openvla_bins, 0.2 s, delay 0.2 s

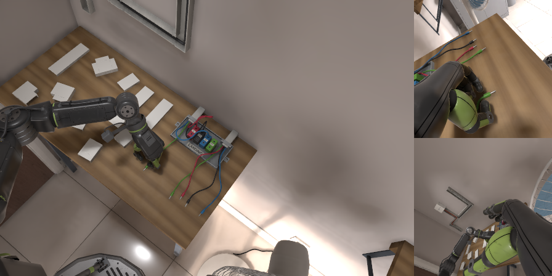R -37 339 570, -68 -69 25, 73 -58 37, 96, tips 15 -12 123, 21 106 124, 4 106 125, -13 107 122, -28 104 102. L -203 81 1071, -25 53 81, -81 -58 13, 8, tips 18 -31 107, 18 -63 108, 6 -43 74, -10 -40 66, -22 -39 59. Base. Camera 1043, 11 -41 -90

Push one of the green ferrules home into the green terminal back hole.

128 128 128 128 128 128 255 128 128 128 128 128 128 128 128 128 128 128 128 128 128 128 131 135 134 127 130 129 20 128 128 128 128 128 128 128 128 128 128 128 128 128 128 128 128 128 128
